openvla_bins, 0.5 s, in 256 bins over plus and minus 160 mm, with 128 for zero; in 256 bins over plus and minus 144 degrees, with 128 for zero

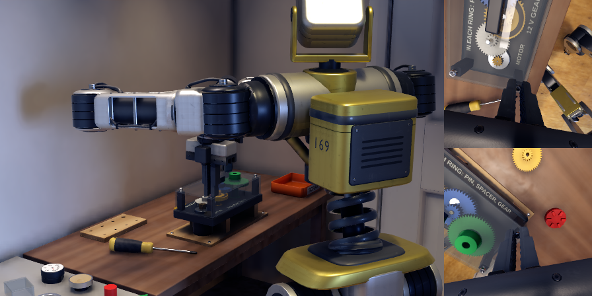R 13 48 1808, 0 97 24, -35 -22 91, 8. L -25 100 1596, 0 97 24, 84 12 -52, 8. Base. Camera 600, 0 -97 -24

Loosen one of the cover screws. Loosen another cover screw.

128 128 128 128 84 117 0 128 128 128 128 84 117 0 128 128 128
